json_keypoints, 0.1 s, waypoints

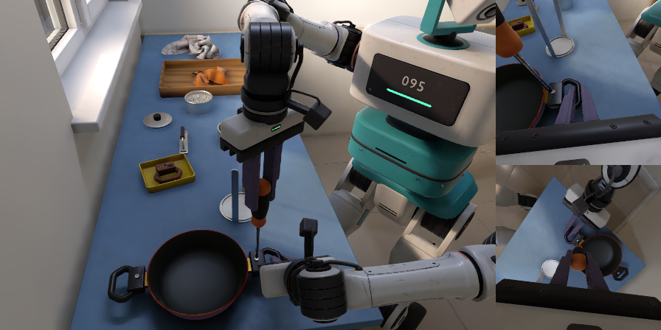R 542 -39 239, 1 1 -100, 100 -2 1, 28. L 500 -12 44, -38 -60 -70, -84 54 0, 13. Base. Camera 856 266 660, -53 -57 -63, -74 67 2
{"right": {"points": [541.2, -39.5, 359.2, 517.9, -38.1, 239.1, 566.2, -39.2, 239.4]}, "left": {"points": [545.3, 59.6, 128.6, 485.8, -3.5, 44.1, 513.5, -21.0, 44.1]}, "base": [0.0, 0.0, 0.000]}

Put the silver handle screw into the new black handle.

{"right": {"points": [542.3, -40.0, 359.0, 530.6, -54.3, 238.9, 553.4, -23.5, 239.1]}, "left": {"points": [545.2, 59.5, 128.6, 490.9, -6.9, 44.1, 508.0, -17.8, 44.1]}, "base": [-0.1, 0.0, 0.000]}
